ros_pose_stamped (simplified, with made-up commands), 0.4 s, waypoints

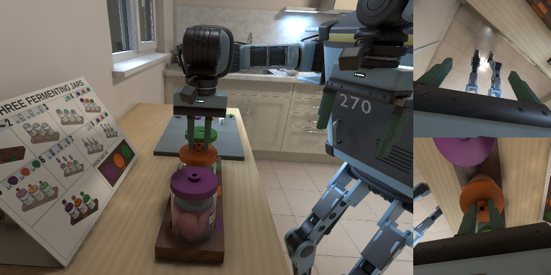R 554 -87 166, 1 1 -100, 92 -40 1, 23. L 336 107 244, 0 0 -100, 0 -100 0, 110. Base. Camera 725 355 396, -36 -84 -41, -93 37 5
right_pose: {position: {x: 0.5539, y: -0.0871, z: 0.1662}, orientation: {x: -0.835, y: -0.550, z: -0.007, w: 0.001}}
right_gripper: {position: 0.0233}
left_pose: {position: {x: 0.3359, y: 0.1067, z: 0.2443}, orientation: {x: 1.000, y: -0.001, z: 0.002, w: 0.002}}
left_gripper: {position: 0.1100}
base: {forward: 0.0000, left: 0.0000, turn_left: 0.000}

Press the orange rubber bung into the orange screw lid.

right_pose: {position: {x: 0.5539, y: -0.0871, z: 0.1661}, orientation: {x: -0.835, y: -0.550, z: -0.007, w: 0.002}}
right_gripper: {position: 0.0383}
left_pose: {position: {x: 0.3361, y: 0.1067, z: 0.2442}, orientation: {x: 1.000, y: -0.002, z: 0.002, w: 0.001}}
